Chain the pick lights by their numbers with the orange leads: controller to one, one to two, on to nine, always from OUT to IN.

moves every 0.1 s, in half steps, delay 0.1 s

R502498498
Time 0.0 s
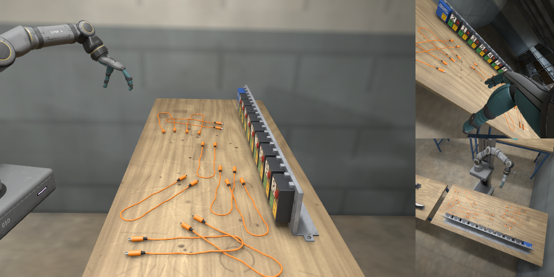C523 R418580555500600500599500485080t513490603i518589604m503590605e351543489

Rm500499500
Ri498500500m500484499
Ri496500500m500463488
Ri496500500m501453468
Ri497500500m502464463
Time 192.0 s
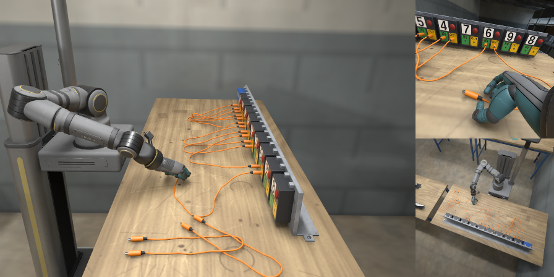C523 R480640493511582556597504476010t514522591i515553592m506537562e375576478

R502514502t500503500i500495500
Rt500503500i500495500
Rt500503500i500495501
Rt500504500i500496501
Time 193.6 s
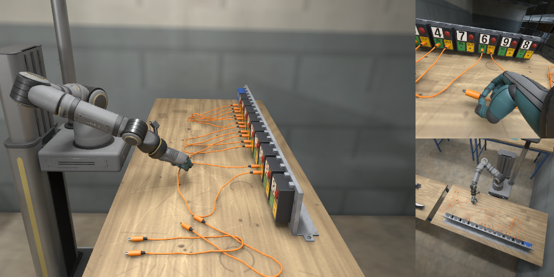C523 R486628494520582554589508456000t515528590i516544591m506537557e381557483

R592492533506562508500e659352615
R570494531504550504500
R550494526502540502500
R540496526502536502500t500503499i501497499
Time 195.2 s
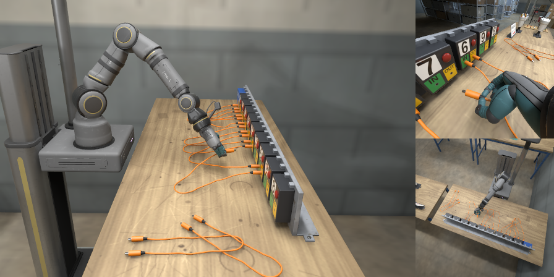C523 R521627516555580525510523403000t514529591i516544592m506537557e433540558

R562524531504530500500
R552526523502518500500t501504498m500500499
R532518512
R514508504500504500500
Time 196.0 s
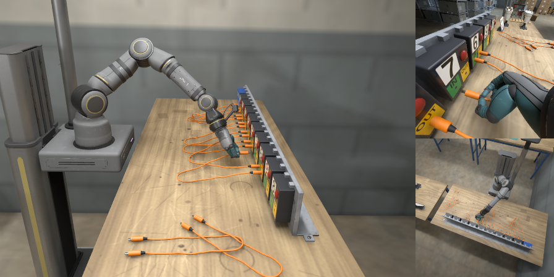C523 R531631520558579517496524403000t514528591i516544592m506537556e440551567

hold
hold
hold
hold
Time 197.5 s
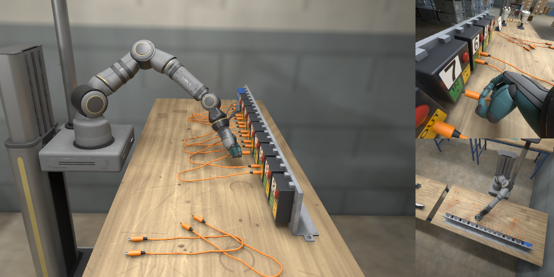C523 R534631520557581515491524403000t514528591i516544592m506537557e443554568

R512500500500498500500
R508500498500492498500
R508500498500488496500
R510500500500488496500
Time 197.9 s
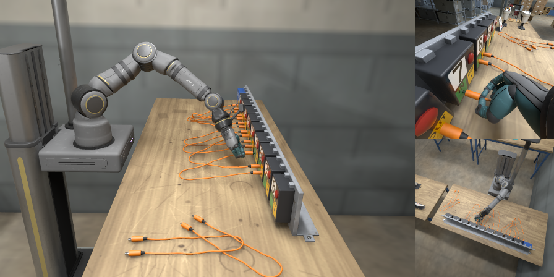C523 R535631520557580516494524403000t514529591i516544592m506537557e443554566

R516500504
R520500504
R522500504
R518500504t501504498i500496498m500500499
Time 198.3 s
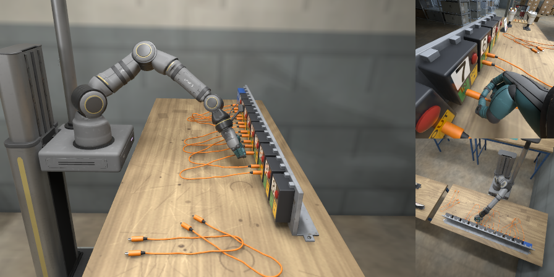C523 R537631520558580518498524403000t514529591i516544591m506537557e444555565

Rt501505498
hold
Rm500500499
R504500500
R498500498m500500499
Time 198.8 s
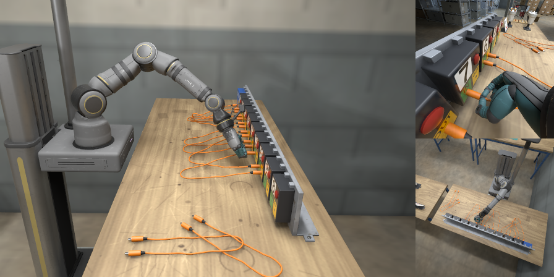C523 R538631520558580518497524403000t514529590i516544591m506537556e444555565

R496500498
hold
Rt501503499i501497499
Rm500500501
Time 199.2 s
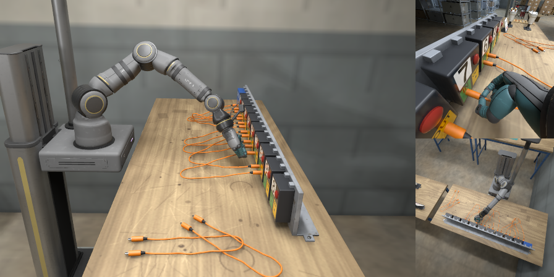C523 R537631520558579518498524403000t515529591i517544592m506537556e444554565

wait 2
R500498498t500502499i500499499m500500501
R498496498t499496501i499507500m499500503
R490486498t499490501i498516500m499500505
R478474498t499487500i497518500m500500505
R460460496
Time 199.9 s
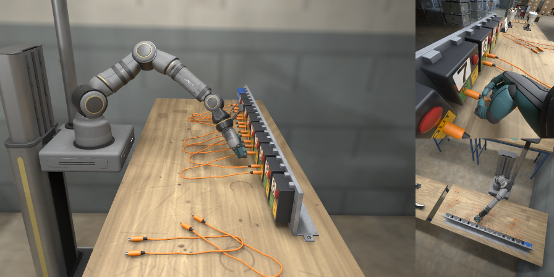C523 R536630520558580518498524403010t514523592i515554592m505537560e442552565

R444454499
R444460497t500498499m500500501
R456470498i500501500
R476484498
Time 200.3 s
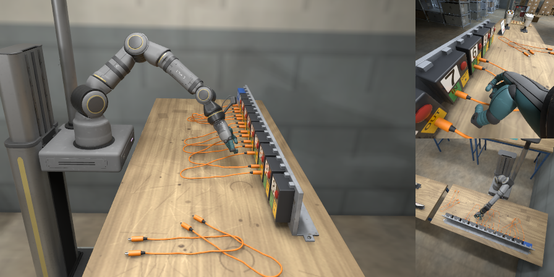C523 R527623520558579519498524403022t514515591i513563592m506537562e434544566

hold
R498498498
hold
hold
B500497500
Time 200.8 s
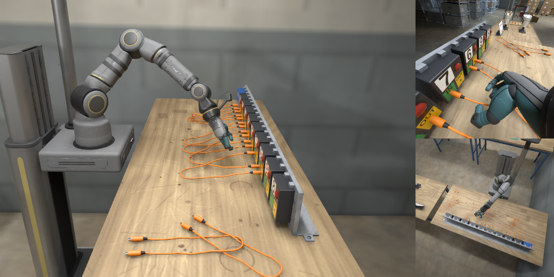C523 R525621520558579518498524403022t514515590i513563592m505537563e433543566

B500489500
B500476500
R500500494 B500464500
B500453501
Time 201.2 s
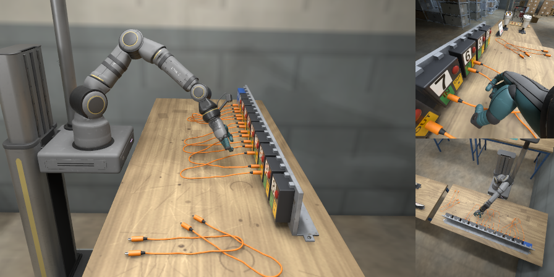C523 R525621514558580518498524403022t514515590i513563592m505537563e433543557

B500445501
B500439501
B499436500
B499436500
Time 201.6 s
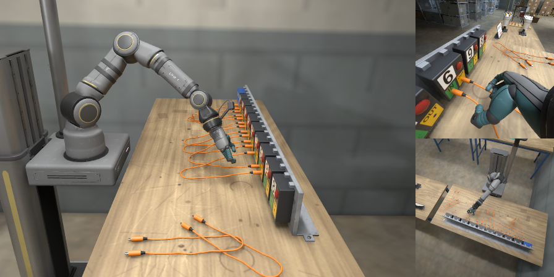C523 R526621489558579519498524403022t514515590i513563592m505537563e434543532

B500437501
B500441501
B500448501
B500458500
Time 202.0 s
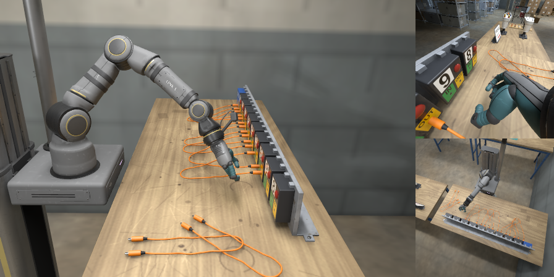C523 R527621463558579519498524403022t514515590i513563592m505537563e434543507

B500469500
B500480500
hold
hold
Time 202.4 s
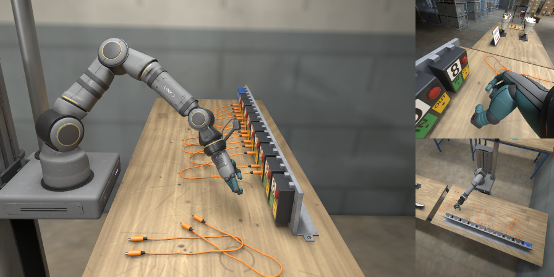C523 R527621451558579519498524403022t514515590i513563592m505537563e435543497

hold
hold
hold
R498500494498486500500t500498500i500502500
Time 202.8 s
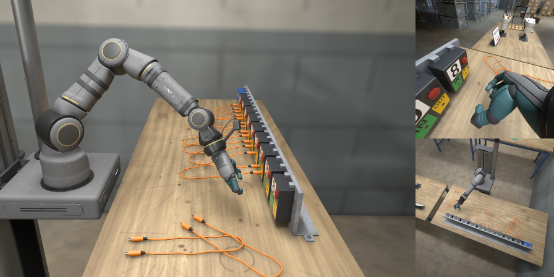C523 R527621452558579519498524403022t514515590i513563592m505537563e435543498

R494502492498468500500
R488504484496448502500i500501500
R486504482494434502500
R488502482494432500500
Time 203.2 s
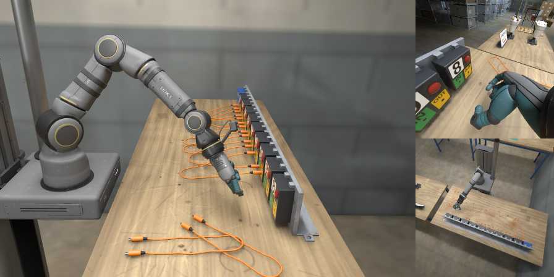C523 R526622451552580529519522404025t514514590i513565592m505537563e433537485

R490498486494438498500
R492496488494444498500e475484382
R492496488494446500500e477494390
R492498488496442500500e477504392
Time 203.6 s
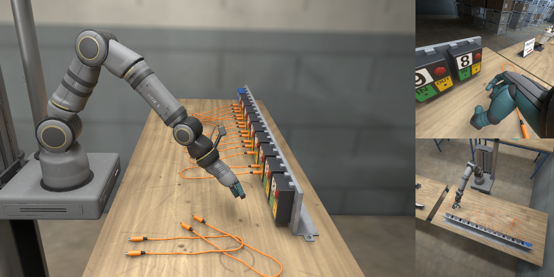C523 R523623449538582543553518417025t514513590i513565592m505537563e429533463

R492498486496440500500e480512398
R492498486496434498500e482520404
R490500484496424498500
R488500482496414496500
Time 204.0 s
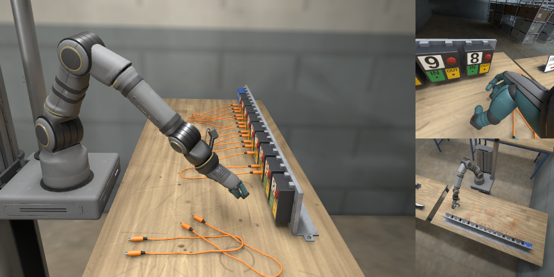C523 R521623447520584551580516442025t514513590i513565592m505537563e426536446

R486502480494408494500
R486502480494406494500
R486504482494406492500
R484504482496406492500
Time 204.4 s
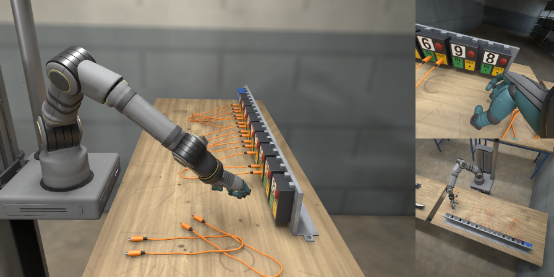C523 R518623443494586551599512493025t514513590i513565592m505537563e428545433

R484506482496406492500
R484506482496406492500
R482508482498406492500
R478512482498408492500
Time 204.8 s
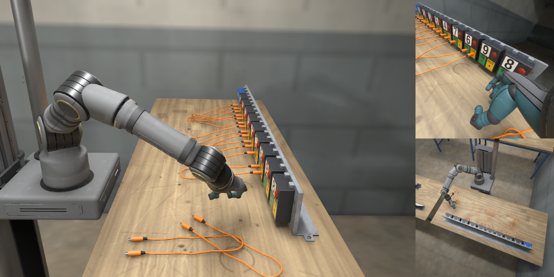C523 R514624440472588538587507548025t514513590i513565592m505537563e436558427

R474520476498410492500
R470526474498416494500
R470532472500434496500
R474532476500456498500
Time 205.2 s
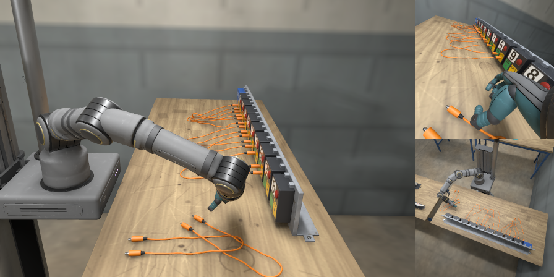C523 R509628435461590518550504586025t514513590i513565592m505537563e446571428

R482522484500476498500
hold
hold
hold
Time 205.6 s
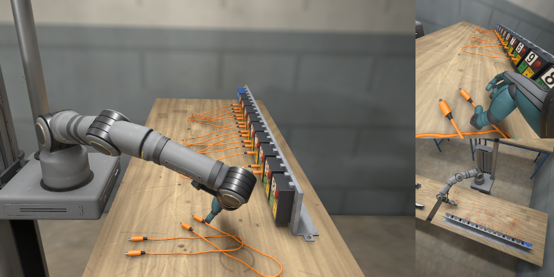C523 R506632432460591512537503593025t514513590i513565592m505537563e447574428

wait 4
R500500502
hold
hold
hold
R498504502502508504500t500503500i500496500
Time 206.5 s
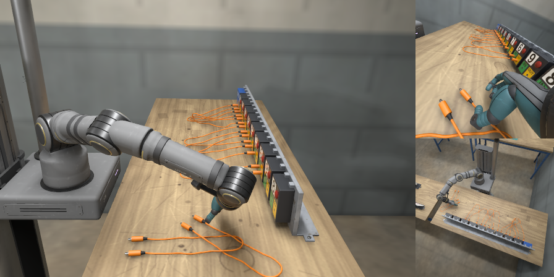C523 R506632432459591512537504593025t514513590i513565592m505537563e447574428

R494510502504514508500t500504500i500495500
R488516502506522510500i501495500
R484522502508528512500t500503500i501495500
R484526502508530514500i501495500
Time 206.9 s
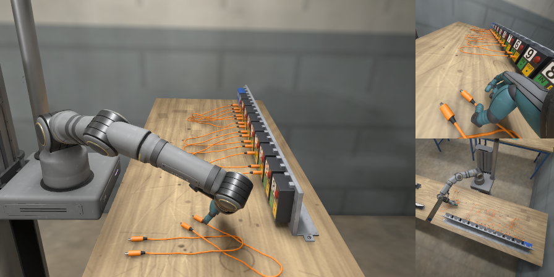C523 R504634433456588520547503588018t514517590i514559592m505537563e444573426

R484528502510530514500t500502500i500495500
R486528504508528512500t500503500i500495500
R488526502506524510500t500504500i500495500
R492520502504514506500t501504500i501495500
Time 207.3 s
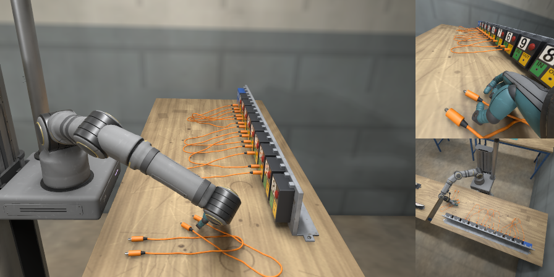C523 R502639434454583532561503579012t514521590i515553592m505537563e441573423

R496516500502506504500t501504500i501495500
R500510500t501504500i501495500
Rt500504500i500495500
Rt500504500i500495500
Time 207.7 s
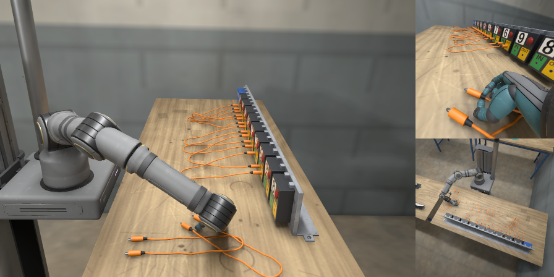C523 R501641434454582534564503577004t515525591i516547591m505537563e441574422

Rt500504500i500495500
hold
Rt500500499i500499500
Rt500502498i500498498m500500498
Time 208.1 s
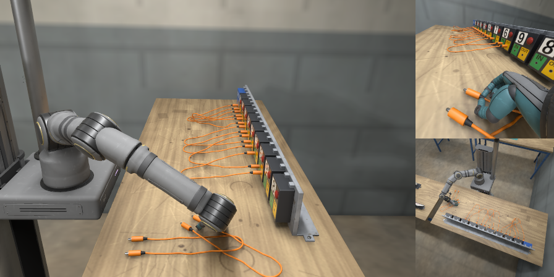C523 R501641434454582534564503577001t515527591i516544592m505537563e441574422

R500498500500500500500m500500497
R498476500500504500500t500504499i500497499
R500450502500514500500m500500497
R504426514498538502500t500502500i500498500
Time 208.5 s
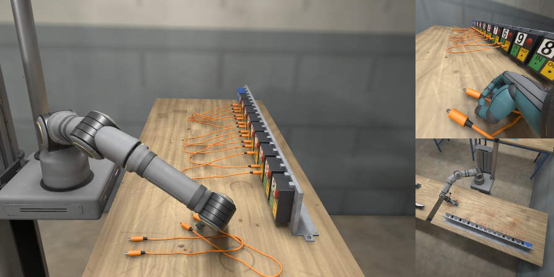C523 R501637434455582536566504575000t515528590i516544591m506537559e439571422

R508420530498562506500t500503499m500500497
R514440556500580508500i500497499
R520468580504588508500m500500499
R524490594504590508500
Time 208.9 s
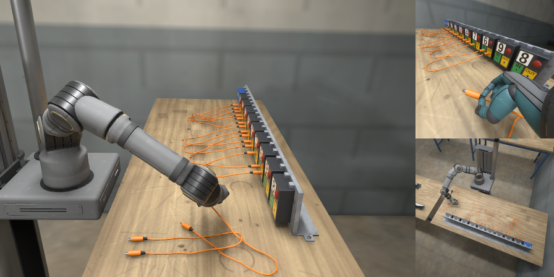C523 R504626443471580552591507541000t514528590i516544592m506537557e428553425

R524498600504592508500
R524500602504592508500
R524502602504592510500t501504499i501496498
R524502602504590510500m500500499
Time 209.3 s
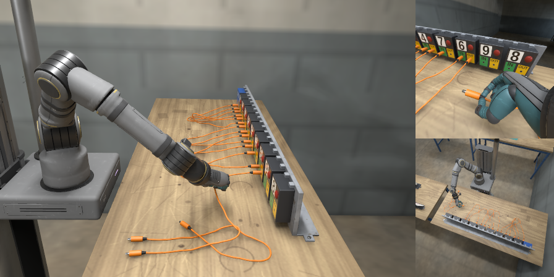C523 R510626462500578563598511486000t514528590i516543592m506537557e422540434

R524504602502590510500
R524502602502590508500t501505498e530480562
R525500604502592508500m500500499e550490570
R527498604502592508500e568508570
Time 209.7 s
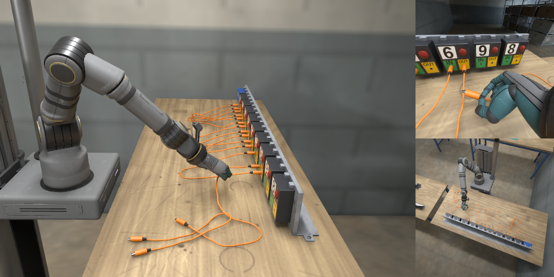C523 R515626480529577556575518436000t514529590i516543592m506537556e426536445

R527498606502592508500
R529500606502590508500
R531502606502588508500
R538512594502576508500
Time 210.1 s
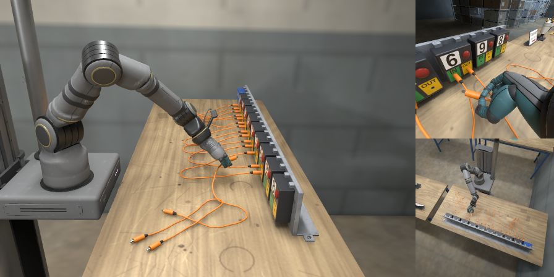C523 R521626498552578535529522407000t514529590i516543592m506537555e442543458

R546522578502562506500
R548526556502544504500
R544526538502528500500
R528516518500514498500
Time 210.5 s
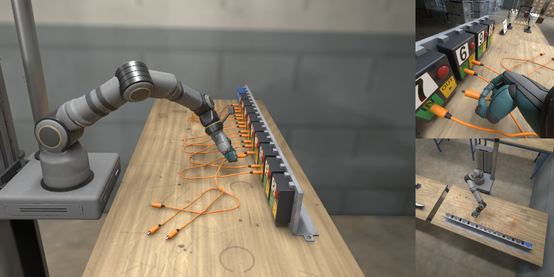C523 R529630510557580519498524403000t514529590i516543592m506537555e455557472

R514506506500506498500
Rt500504499
Rt500503499i500497498
Rm500500501
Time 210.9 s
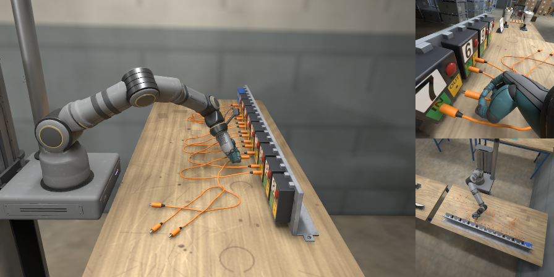C523 R531631511558580517495524403000t514529591i516543592m506537555e456559474

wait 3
R500500498
hold
R500500496
hold
hold
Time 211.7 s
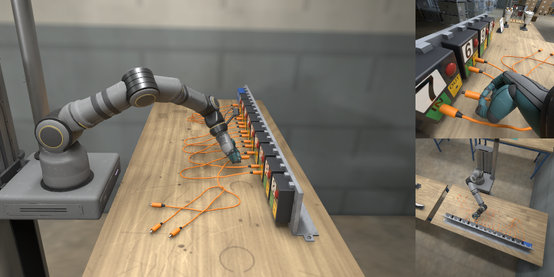C523 R531631510558579517496524403000t514529591i516544592m506537556e456559473

hold
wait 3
R506498498500506502500
R512498498500512502500
R516500498500516504500
